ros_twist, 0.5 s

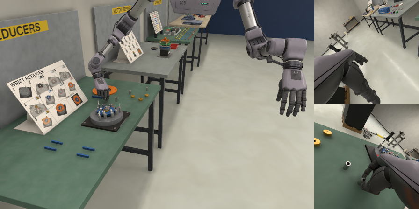R 251 -501 33, 0 0 -100, 65 76 0, 5, tips 15 31 125, 21 58 126, 5 44 74, -11 40 66, -27 37 59. L 593 425 300, 0 0 -100, -100 0 0, 96, tips 15 12 123, 26 -105 124, 5 -106 125, -16 -106 122, -40 -102 103. Base. Camera 1467 150 692, -86 -21 -46, -25 97 3

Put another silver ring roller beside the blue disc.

right_twist: {linear: {x: 0.023, y: 0.019, z: 0.043}, angular: {x: 0.00, y: 0.00, z: -0.12}}
right_gripper: {position: 0.000}
right_thumb: {thumb_x: 0.002, thumb_y: 0.023, thumb_z: -0.006}
right_index: {index_x: -0.002, index_y: -0.019, index_z: -0.009}
right_middle: {middle_x: 0.000, middle_y: 0.000, middle_z: -0.012}
right_ring: {ring_x: 0.000, ring_y: 0.000, ring_z: -0.010}
right_little: {little_x: 0.000, little_y: 0.000, little_z: -0.009}
left_twist: {linear: {x: 0.000, y: 0.000, z: 0.000}, angular: {x: 0.00, y: 0.00, z: 0.00}}
left_gripper: {position: 0.096}
left_thumb: {thumb_x: 0.000, thumb_y: 0.000, thumb_z: 0.000}
left_index: {index_x: 0.000, index_y: 0.000, index_z: 0.000}
left_middle: {middle_x: 0.000, middle_y: 0.000, middle_z: 0.000}
left_ring: {ring_x: 0.000, ring_y: 0.000, ring_z: 0.000}
left_little: {little_x: 0.000, little_y: 0.000, little_z: 0.000}
cmd_vel: {linear: {x: 0.000, y: 0.000}, angular: {z: 0.000}}
